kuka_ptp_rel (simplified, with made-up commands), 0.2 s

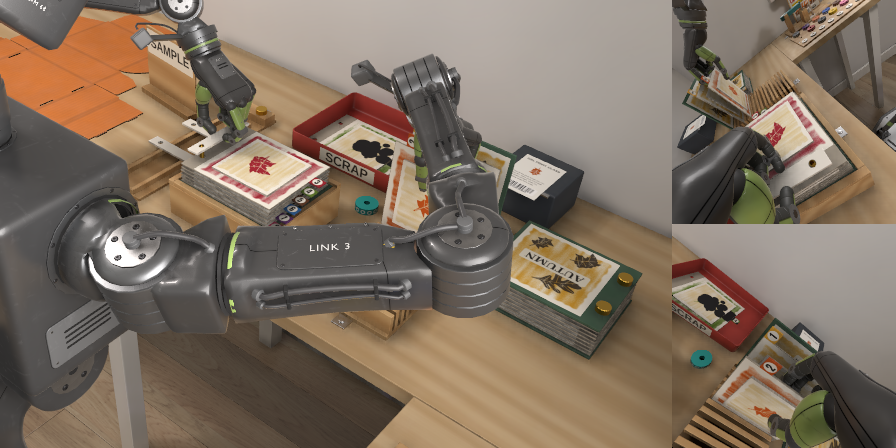R joints 107 59 -97 103 74 -70 49, 539 -276 944, -2 1 -100, 100 -1 -2, 20, tips 15 30 124, 24 65 126, 7 65 125, -11 41 66, -22 39 60. L joints 102 37 -103 91 129 -59 -48, 468 74 892, -6 0 -100, 2 100 0, 9, tips 17 -30 107, 18 -63 108, 7 -45 62, -10 -43 56, -22 -42 51. Torso joints 301. Base. Camera -381 -716 1632, 66 43 -62, 59 -80 7

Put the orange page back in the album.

R: GRIP(19.3)
R: SET_ring({ring_x 1.2, ring_y -0.4, ring_z -0.5})
L: PTP_REL {A1 -0.41, A2 0.06, A3 -0.07, A4 0.16, A5 -0.31, A6 0.35, A7 -0.07}
L: GRIP(0.0)
